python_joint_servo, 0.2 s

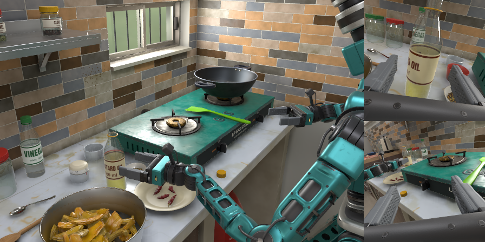R joints -43 64 13 140 3 8 -131, 359 -181 959, 70 71 0, 71 -70 1, 89. L joints 21 38 -27 96 -38 -39 -102, 627 345 908, 97 24 0, 24 -97 0, 88. Torso joints 138. Camera -8 992 1428, 52 -76 -39, -82 -57 1
right.servo_j([-0.756, 1.121, 0.223, 2.445, 0.059, 0.141, -2.295])
right.gripper.move(0.089)
left.servo_j([0.365, 0.669, -0.473, 1.675, -0.662, -0.688, -1.775])
left.gripper.move(0.088)
torso.move(0.138)

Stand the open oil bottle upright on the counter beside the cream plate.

right.servo_j([-0.758, 1.122, 0.227, 2.448, 0.060, 0.138, -2.293])
left.servo_j([0.236, 0.737, -0.435, 1.903, -0.629, -0.806, -1.813])
